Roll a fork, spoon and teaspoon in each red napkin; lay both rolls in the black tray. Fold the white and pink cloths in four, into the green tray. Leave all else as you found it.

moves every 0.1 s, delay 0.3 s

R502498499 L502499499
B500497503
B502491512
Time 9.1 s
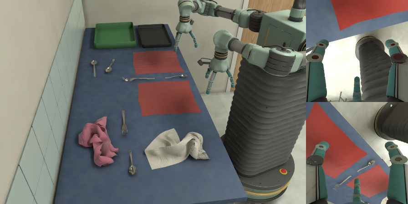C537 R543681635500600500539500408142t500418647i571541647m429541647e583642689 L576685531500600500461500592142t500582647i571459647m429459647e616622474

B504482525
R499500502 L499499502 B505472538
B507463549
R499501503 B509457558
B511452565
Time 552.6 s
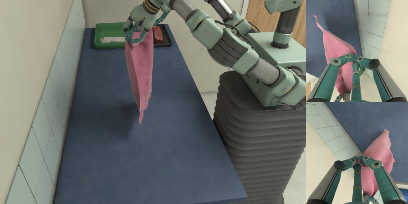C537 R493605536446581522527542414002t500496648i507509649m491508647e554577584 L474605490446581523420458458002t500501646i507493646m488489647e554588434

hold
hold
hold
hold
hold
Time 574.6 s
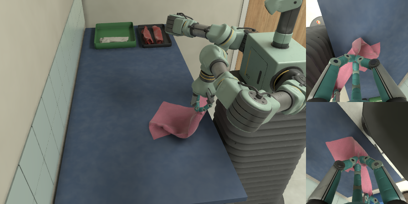C537 R561668508488599505539510408002t500496648i507509649m491507647e525619558 L542668462488599505420493440001t500501646i506492645m488489646e562612390

R500496501 L501496503501482499500
L501496503501482499500
R501497501 L501497503502483498500
R501497501 L501497502502484498500
R501496501500500499500 L502497502502485499500
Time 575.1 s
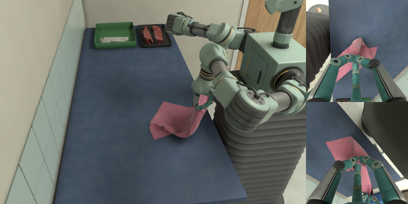C537 R561667508489599505539509408002t500496648i507509649m491507647e526619559 L542667463488599505438496421001t500501646i506492645m488489646e561613392

L502497502501486499500
R501497501 L502497503501487499500
L501497503501488499500
R501497501 L501497502501489499500
L501497502501490500500
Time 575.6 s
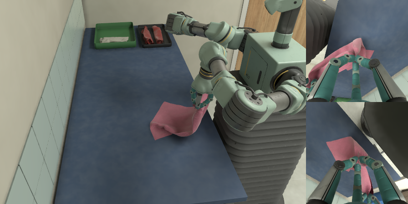C537 R561666508490599505539508408002t500496648i507509649m491507647e526618560 L543666464490599505460500409001t500501646i506492645m489489646e560613393

L501497502500491500500
R501498500 L501498502500493500500
L501498501500495500500
hold
hold
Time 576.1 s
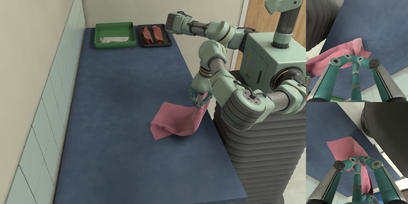C537 R561666508490599505539508408002t500496648i507509649m491507647e526618560 L543666465490599504475501403001t500501646i506492645m489489646e559614393

hold
R497502501499499499500 L499502499500500499500
R493505501 L496505499
R489507501499499498500 L493508498499500498500
R488508501500498498500 L492508498
R487509501500498498500 L493509498499500498500
